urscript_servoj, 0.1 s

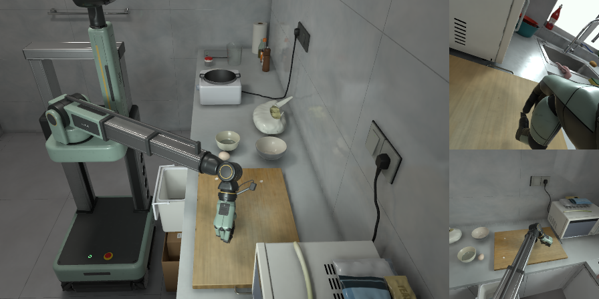R joints -57 90 206 206 144 77 -96, 607 684 60, 5 11 -99, 94 -34 1, 2, tips 17 34 106, 18 57 108, 6 44 70, -10 41 62. Torso joints 569. Camera 1381 633 1003, -81 3 -59, 3 100 1
servoj([-1.0024, 1.5703, 0.206, 0.206, 2.5074, 1.3415, -1.6780])
rq_move(251)
set_thumb([0.017, 0.034, 0.106])
set_index([0.018, 0.057, 0.108])
set_middle([0.006, 0.044, 0.070])
set_ring([-0.010, 0.041, 0.062])
set_torso([0.569])

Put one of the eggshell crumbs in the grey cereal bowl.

servoj([-1.0747, 1.5834, 0.186, 0.186, 2.4962, 1.2389, -1.6294])
rq_move(255)
set_thumb([0.017, 0.035, 0.106])
set_index([0.018, 0.055, 0.107])
set_middle([0.006, 0.043, 0.070])
set_ring([-0.010, 0.041, 0.063])
